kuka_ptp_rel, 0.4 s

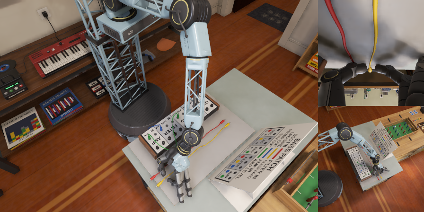R joints 4 75 -27 79 -28 25 22, 750 -441 819, -4 -61 -79, 99 -11 4, 19, tips 0 -22 158, 30 125 157, 0 20 160, -30 122 159. Torso joints 659. Base. Camera 941 -617 1787, -42 39 -82, 74 67 -6

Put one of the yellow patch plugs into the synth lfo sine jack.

PTP_REL {A1 1.54, A2 0.36, A3 0.13, A4 -1.01, A5 -0.14, A6 -0.21, A7 -1.05}
GRIP(18.7)
SET_index({index_x 0.0, index_y -3.8, index_z 2.5})
